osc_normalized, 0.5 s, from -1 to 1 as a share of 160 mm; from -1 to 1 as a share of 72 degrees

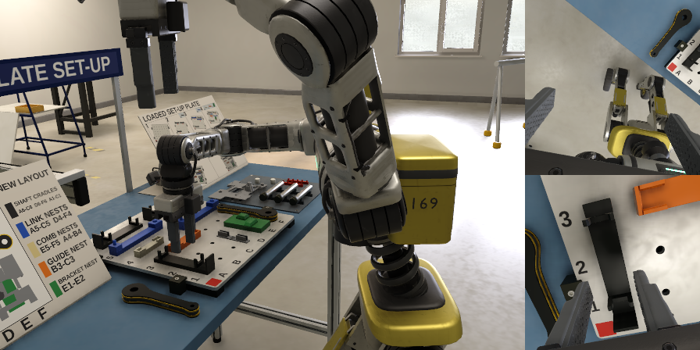R 400 -65 944, 1 0 -100, -40 -92 0, 42. L 334 226 1313, 0 0 -100, 0 -100 0, 110. Base. Camera 150 864 1403, 7 -95 -31, -100 -6 -4

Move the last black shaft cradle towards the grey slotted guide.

[0.000, -0.001, -0.246, 0.000, 0.000, 0.000, 0.24, 0.000, 0.000, 0.000, 0.000, 0.000, 0.000, -1.00, 0.000, 0.000, 0.000]
